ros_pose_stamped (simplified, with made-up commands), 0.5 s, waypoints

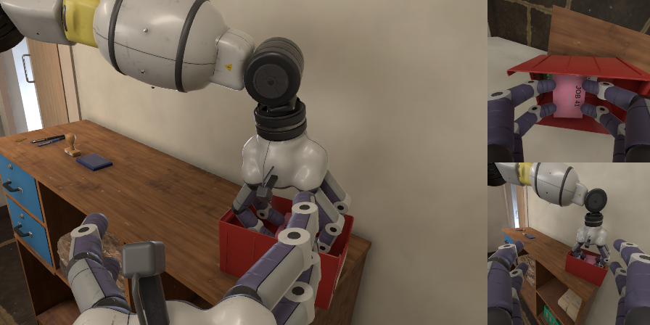R 603 -96 1225, 60 80 -7, 79 -59 16, 202, tips 29 -117 235, 29 116 235, -29 116 235, -29 -116 235. L 888 25 1051, 24 -1 -97, -46 88 -13, 54, tips 29 40 219, 29 -40 219, -29 -41 219, -29 41 220. Camera 429 -383 1472, 57 72 -41, 80 -60 5
right_pose: {position: {x: 0.6027, y: -0.0965, z: 1.2254}, orientation: {x: -0.627, y: -0.378, z: -0.632, w: 0.254}}
right_gripper: {position: 0.2017}
right_thumb: {thumb_x: 0.0295, thumb_y: -0.1166, thumb_z: 0.2346}
right_index: {index_x: 0.0295, index_y: 0.1164, index_z: 0.2347}
right_middle: {middle_x: -0.0295, middle_y: 0.1164, middle_z: 0.2347}
right_ring: {ring_x: -0.0295, ring_y: -0.1164, ring_z: 0.2347}
left_pose: {position: {x: 0.8877, y: 0.0251, z: 1.0509}, orientation: {x: -0.243, y: 0.962, z: -0.037, w: 0.117}}
left_gripper: {position: 0.0540}
left_thumb: {thumb_x: 0.0295, thumb_y: 0.0399, thumb_z: 0.2193}
left_index: {index_x: 0.0295, index_y: -0.0397, index_z: 0.2191}
left_middle: {middle_x: -0.0295, middle_y: -0.0407, middle_z: 0.2193}
left_ring: {ring_x: -0.0295, ring_y: 0.0405, ring_z: 0.2196}

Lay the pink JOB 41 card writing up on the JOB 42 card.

right_pose: {position: {x: 0.6027, y: -0.0964, z: 1.2254}, orientation: {x: -0.626, y: -0.378, z: -0.633, w: 0.255}}
right_index: {index_x: 0.0295, index_y: 0.1163, index_z: 0.2347}
right_ring: {ring_x: -0.0295, ring_y: -0.1163, ring_z: 0.2347}
left_pose: {position: {x: 0.8923, y: 0.0227, z: 0.9981}, orientation: {x: -0.247, y: 0.965, z: -0.081, w: 0.028}}
left_gripper: {position: 0.0512}
left_thumb: {thumb_x: 0.0295, thumb_y: 0.0389, thumb_z: 0.2191}
left_index: {index_x: 0.0295, index_y: -0.0377, index_z: 0.2184}
left_middle: {middle_x: -0.0295, middle_y: -0.0380, middle_z: 0.2194}
left_ring: {ring_x: -0.0295, ring_y: 0.0380, ring_z: 0.2192}
